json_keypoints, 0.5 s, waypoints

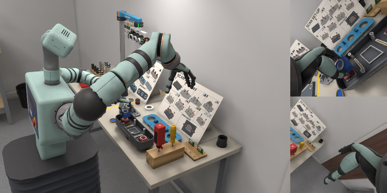R 391 -404 1323, 0 1 -100, 100 0 0, 81, tips 13 -10 103, 18 89 104, 3 90 105. L 437 149 924, 0 0 -100, -100 -3 0, 36, tips 13 -15 104, 17 -64 105, 3 -64 105. Base. Camera -163 -1120 1746, 44 77 -46, 87 -49 1
{"right": {"points": [390.8, -404.8, 1443.2, 340.9, -403.9, 1323.0, 441.5, -403.8, 1323.3], "thumb": [12.7, -10.4, 103.3], "index": [17.8, 89.0, 104.3], "middle": [3.4, 89.6, 105.3]}, "left": {"points": [437.6, 148.2, 1044.0, 409.4, 147.8, 924.0, 465.4, 149.6, 923.9], "thumb": [12.8, -15.4, 104.4], "index": [17.3, -63.9, 105.2], "middle": [3.0, -64.2, 105.1]}, "base": [0.0, 0.0, 0.000]}

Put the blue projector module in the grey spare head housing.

{"right": {"points": [390.6, -405.9, 1442.9, 340.8, -404.8, 1322.8, 441.4, -404.7, 1323.1], "thumb": [12.6, -10.3, 103.3]}, "left": {"points": [443.9, 58.0, 1013.7, 423.6, 58.3, 893.6, 465.1, 58.4, 893.8], "thumb": [15.0, -42.1, 96.3], "index": [16.9, -45.1, 100.4], "middle": [3.4, -53.7, 102.2]}}
